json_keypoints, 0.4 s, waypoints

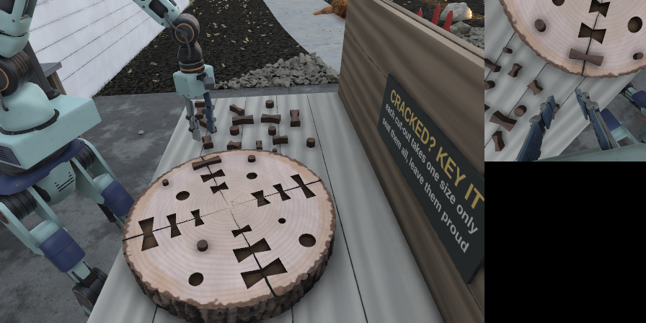R 441 227 120, 0 -1 -100, -27 -96 1, 50. Base. Camera 903 -437 574, -37 72 -59, 91 40 -8
{"arm": {"points": [441.2, 227.7, 239.9, 450.8, 260.5, 119.7, 432.0, 193.5, 120.1]}, "base": [0.0, 0.0, 0.000]}

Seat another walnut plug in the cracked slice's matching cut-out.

{"arm": {"points": [447.4, 378.7, 202.8, 457.0, 411.5, 82.6, 438.2, 344.5, 83.0]}}
